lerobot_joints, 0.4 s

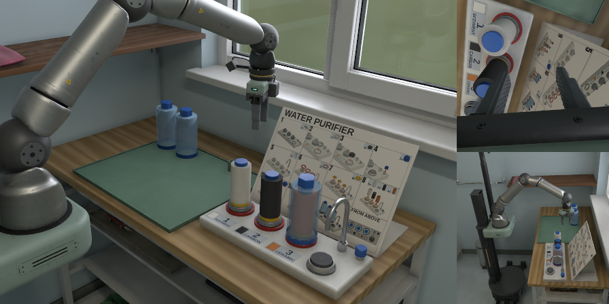R joints 3 39 -16 76 11 66 48, 635 -134 277, 0 0 -100, 92 38 0, 55. Torso joints 573. Base. Camera -341 -938 765, 66 62 -42, 69 -72 2
{"j1.pos": 2.9, "j2.pos": 39.5, "j3.pos": -16.0, "j4.pos": 76.3, "j5.pos": 11.1, "j6.pos": 65.6, "j7.pos": 47.6, "grip.pos": 50, "t1.pos": 573.1, "forward.pos": 0.0, "left.pos": 0.0, "turn_left.pos": 0.0}

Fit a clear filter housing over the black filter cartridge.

{"j1.pos": 3.3, "j2.pos": 39.7, "j3.pos": -7.4, "j4.pos": 73.7, "j5.pos": 5.2, "j6.pos": 66.8, "j7.pos": 19.5, "grip.pos": 50, "t1.pos": 573.1, "forward.pos": 0.0, "left.pos": -0.1, "turn_left.pos": 0.0}
